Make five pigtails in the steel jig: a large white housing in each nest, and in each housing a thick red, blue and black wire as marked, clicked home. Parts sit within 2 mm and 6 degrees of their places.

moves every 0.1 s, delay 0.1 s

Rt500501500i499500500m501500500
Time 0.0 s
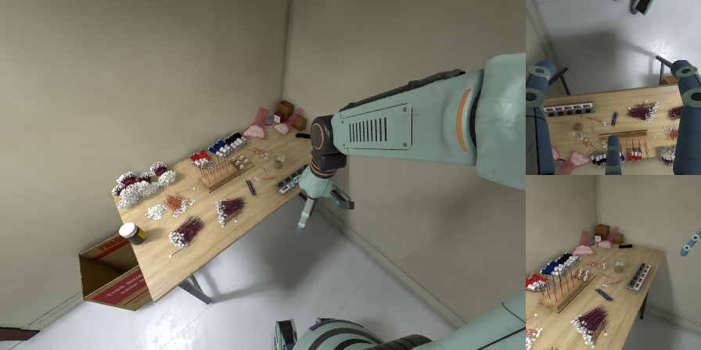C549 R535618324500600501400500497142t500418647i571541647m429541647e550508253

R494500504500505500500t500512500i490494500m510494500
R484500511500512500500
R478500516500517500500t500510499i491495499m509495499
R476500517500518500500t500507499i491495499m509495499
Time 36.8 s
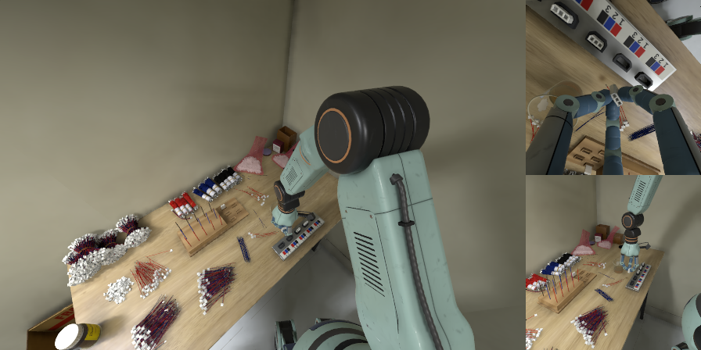C549 R523679335501600499439500421006t500490645i513507647m492503645e534538301

R517513490500475500500
R510510494499486500500
R503503498500496500500
R500500500
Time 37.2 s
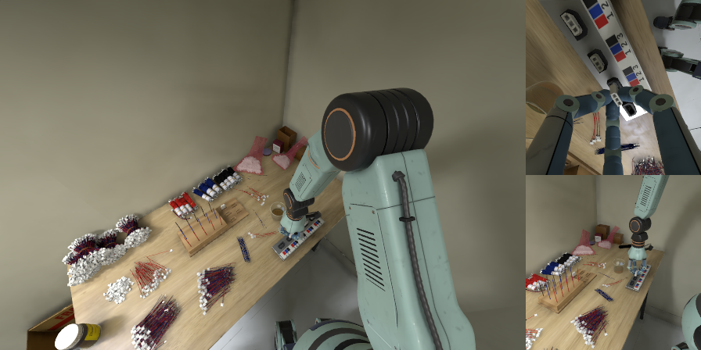C549 R529683331501600499465500406006t500490645i513507647m492503645e537539303

R499500500500500500500
hold
Rm504501498
hold
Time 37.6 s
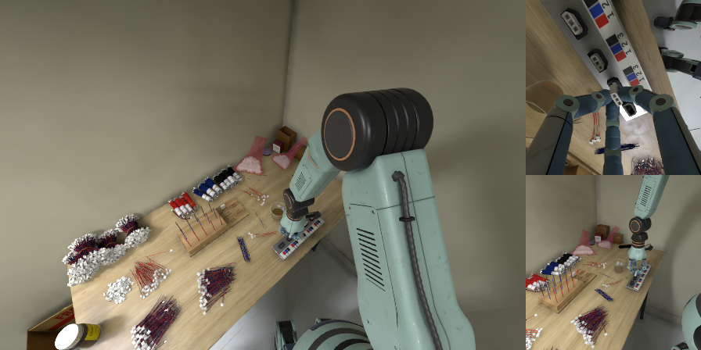C549 R528683331501600499465500406006t500490645i513507647m492503645e537539303

R499502499499499499500
R497504499499499497500
R497504500
R499504500
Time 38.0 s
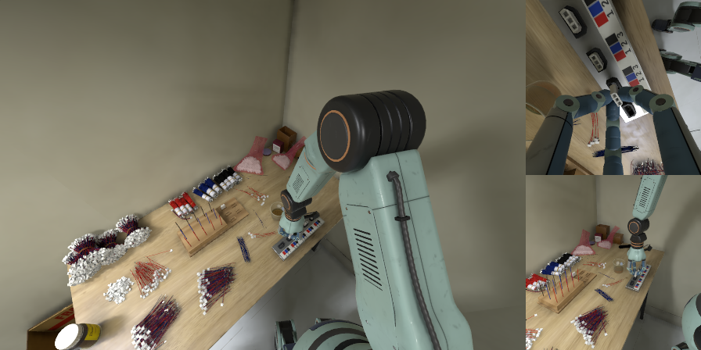C549 R528684331504600498466500406006t500491645i513507647m492504645e536540304

R501505500
R500506500
R500506500
R500506500
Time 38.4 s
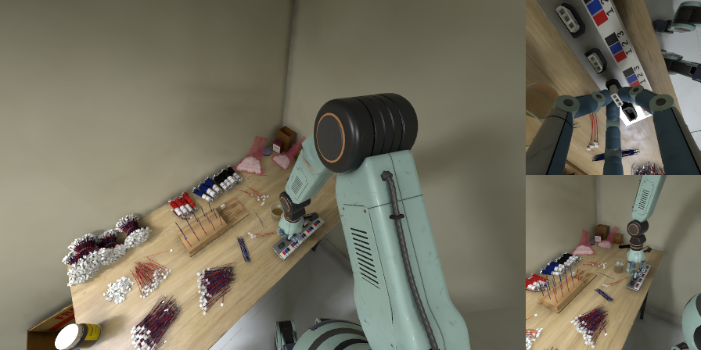C549 R528686331504600498466500406006t500491645i513508647m492504645e535542305

R500505500
R500502500
hold
hold
Rt500501499i497497498m502501499
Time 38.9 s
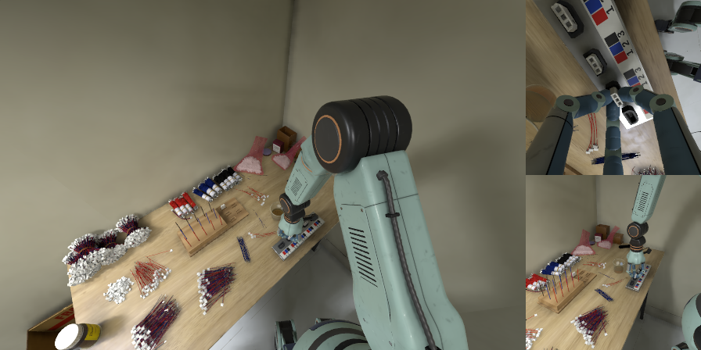C549 R528688331504600498466500406006t500491645i513508647m492504645e535543306

Rt500501500i499500500m501500500
Rt500498500i502501500m498501500
Rt500495500i503502500m496502500
Rt500491500i505503499m493505500
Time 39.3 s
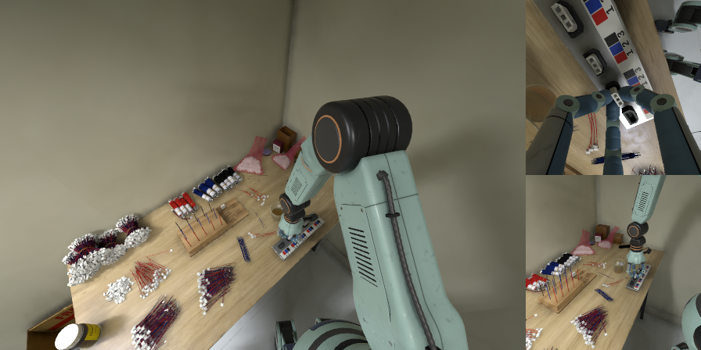C549 R528688331504600498466500406008t500490645i515509647m492504645e535543306

Rt500492501m493505502
Ri501500500
Rm497502501
R499492501500504500500
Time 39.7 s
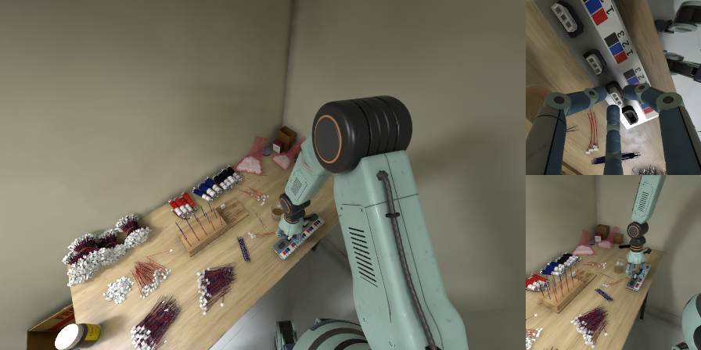C549 R528688331504600498466500406022t500481646i519511646m485509646e535543306

R496476502500511500500m499501500
R489468506501520500500t500499500i499500500
R478470511501530500500
R470477515501536499500
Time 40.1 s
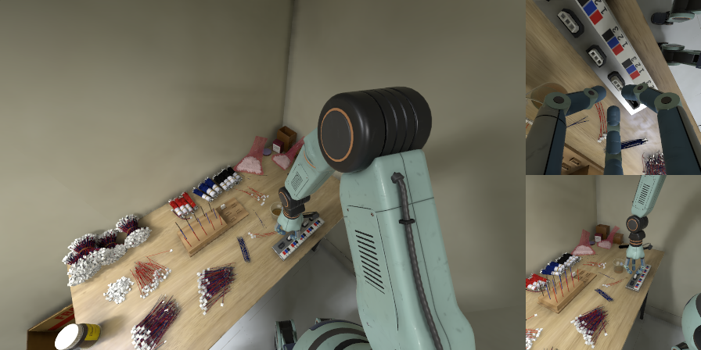C549 R525680332503600499451501413023t500481646i518510647m483510646e535537301

R467484516501537499500
R468490515501537500500
R469494515501537500500
R469495516502538500500
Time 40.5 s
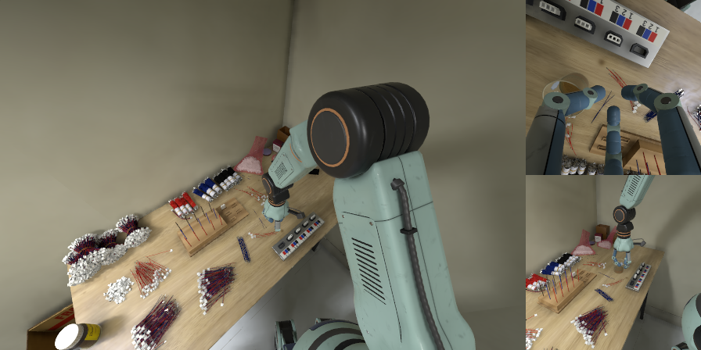C549 R512672338503600499412502452023t500480646i517510647m483510646e530536298

R469497516502538500500
R470499515501537500500
R470499515501538501500
R470499514501538501500
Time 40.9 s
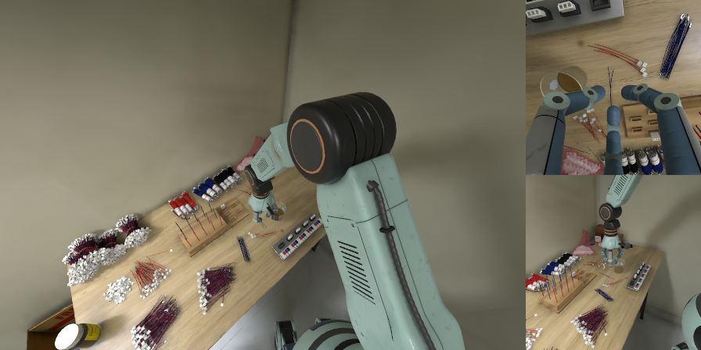C549 R499670345503600499400503507023t500480646i517510647m483510646e524540299

R470500514501538500500
R471500515501537500500
R470500515502537500500
R470500515502538500500
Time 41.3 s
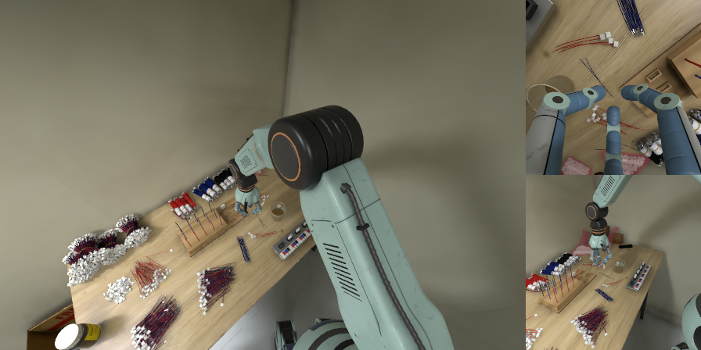C549 R485670352502600499420502560023t500480646i517510647m483510646e517546301

R469501515501538501500
R468501516501538501500
R467502516501538500500
R466506516501537500500
